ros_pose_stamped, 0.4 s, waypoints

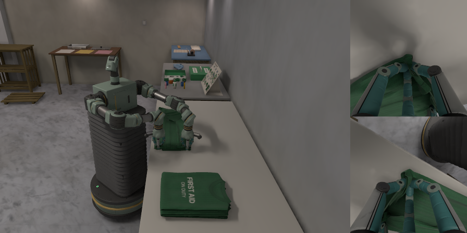R 470 -7 16, -2 3 -100, -64 77 3, 3, tips 0 -10 146, 6 7 145, -6 6 145. L 623 117 16, -2 2 -100, 65 -76 -3, 2, tips 0 10 146, 5 -7 145, -6 -6 144. Base. Camera 1497 -1073 983, -57 69 -44, 76 65 2
right_pose: {position: {x: 0.4702, y: -0.0069, z: 0.0162}, orientation: {x: 0.342, y: -0.940, z: -0.016, w: 0.004}}
right_gripper: {position: 0.0027}
right_thumb: {thumb_x: 0.0000, thumb_y: -0.0101, thumb_z: 0.1465}
right_index: {index_x: 0.0056, index_y: 0.0071, index_z: 0.1448}
right_middle: {middle_x: -0.0061, middle_y: 0.0064, middle_z: 0.1447}
left_pose: {position: {x: 0.6232, y: 0.1167, z: 0.0160}, orientation: {x: -0.939, y: -0.344, z: 0.006, w: 0.013}}
left_gripper: {position: 0.0022}
left_thumb: {thumb_x: 0.0000, thumb_y: 0.0101, thumb_z: 0.1463}
left_index: {index_x: 0.0052, index_y: -0.0068, index_z: 0.1445}
left_middle: {middle_x: -0.0057, middle_y: -0.0064, middle_z: 0.1445}
base: {forward: 0.0000, left: 0.0000, turn_left: 0.000}

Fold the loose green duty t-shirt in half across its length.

right_pose: {position: {x: 0.4704, y: -0.0069, z: 0.0286}, orientation: {x: 0.342, y: -0.940, z: -0.007, w: 0.002}}
right_gripper: {position: 0.0000}
right_thumb: {thumb_x: 0.0000, thumb_y: 0.0052, thumb_z: 0.1381}
right_index: {index_x: 0.0003, index_y: 0.0001, index_z: 0.1411}
right_middle: {middle_x: -0.0012, middle_y: 0.0002, middle_z: 0.1408}
left_pose: {position: {x: 0.6246, y: 0.1176, z: 0.0300}, orientation: {x: -0.939, y: -0.344, z: 0.004, w: 0.006}}
left_gripper: {position: 0.0000}
left_thumb: {thumb_x: 0.0000, thumb_y: -0.0058, thumb_z: 0.1372}
left_index: {index_x: 0.0004, index_y: -0.0006, index_z: 0.1413}
left_middle: {middle_x: -0.0004, middle_y: -0.0007, middle_z: 0.1411}
base: {forward: -0.0001, left: -0.0001, turn_left: 0.000}
